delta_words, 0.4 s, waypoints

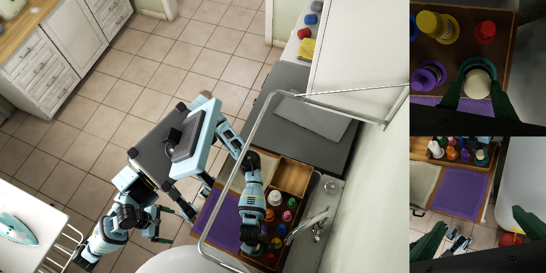R -344 1279 306, 58 82 0, 0 0 -100, 110. L -13 1504 258, 7 100 -5, -59 0 -81, 42. Base. Camera 1596, -14 87 48, 99 16 0

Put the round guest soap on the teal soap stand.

L down 9 near 1 close 2
